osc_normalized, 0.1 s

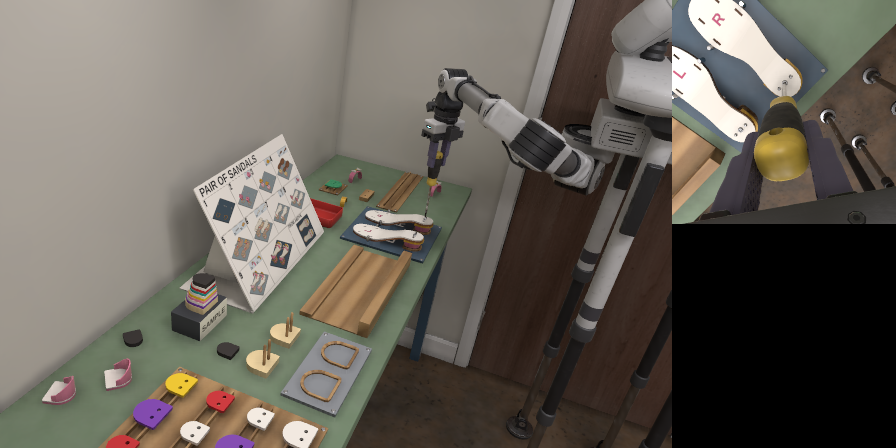R 601 44 228, 0 0 -100, -57 -82 0, 31. Base. Camera 373 1486 761, 29 -83 -47, -92 -38 11

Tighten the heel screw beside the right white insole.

[-0.001, -0.001, 0.002, 0.000, 0.002, 0.333, 0.61, 0.000, 0.000, 0.000]
